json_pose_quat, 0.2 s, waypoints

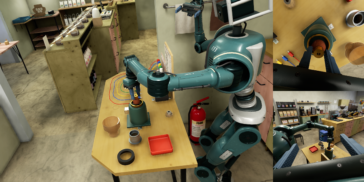R 306 -244 521, 19 98 -7, 96 -18 21, 110. L 517 181 176, 0 0 -100, 44 90 0, 32. Base. Camera 87 1086 798, 36 -78 -51, -93 -35 -12
{"right": {"position": [0.306, -0.244, 0.521], "rotation": [0.375, -0.513, -0.521, -0.570], "gripper": 0.110}, "left": {"position": [0.517, 0.181, 0.176], "rotation": [0.001, 0.226, 0.974, 0.001], "gripper": 0.032}, "base": [0.000, 0.000, 0.000]}

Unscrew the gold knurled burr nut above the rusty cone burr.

{"left": {"rotation": [0.001, 0.250, 0.968, 0.001]}}
